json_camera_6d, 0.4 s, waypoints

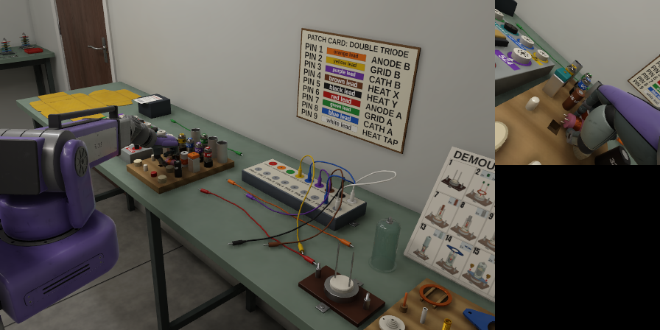R -268 -14 1562, 17 80 57, 69 -51 52, 7, tips 15 27 122, 16 65 123, 6 33 78, -8 29 70, -17 30 61. Base. Camera 708, 1 -90 -43
{"arm": {"position": [-0.268, -0.014, 1.562], "rotation": [-0.709, -0.308, 0.635, 0.686, -0.512, 0.517], "gripper": 0.007, "thumb": [0.015, 0.027, 0.122], "index": [0.016, 0.065, 0.123], "middle": [0.006, 0.033, 0.078], "ring": [-0.008, 0.029, 0.070], "little": [-0.017, 0.030, 0.061]}, "base": [0.000, 0.000, 0.000]}

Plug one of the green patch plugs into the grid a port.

{"arm": {"position": [-0.268, -0.019, 1.560], "rotation": [-0.709, -0.308, 0.635, 0.686, -0.512, 0.517], "gripper": 0.000, "thumb": [0.016, 0.036, 0.119], "index": [0.017, 0.055, 0.121], "middle": [0.006, 0.032, 0.073], "ring": [-0.008, 0.028, 0.065], "little": [-0.017, 0.031, 0.057]}, "base": [0.000, 0.000, 0.000]}
